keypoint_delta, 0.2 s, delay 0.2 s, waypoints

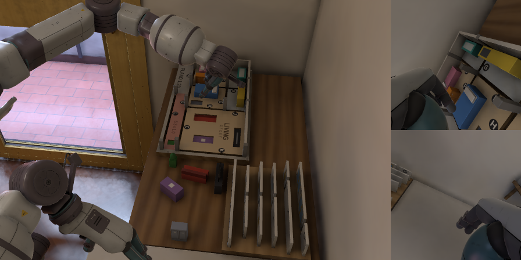R -166 793 428, 0 100 -1, 93 0 -37, 119, tips 21 -14 152, 30 130 154, 6 130 155. L 41 956 1222, -44 89 12, -27 0 -96, 38, tips 21 -18 153, 21 -98 155, 9 -55 87. Base. Camera 1042, 0 70 72, 100 0 0

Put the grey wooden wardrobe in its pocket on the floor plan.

R501499501499501498500500499 L473490386508509518540509514t500500500i500499500m500500505 B500500500
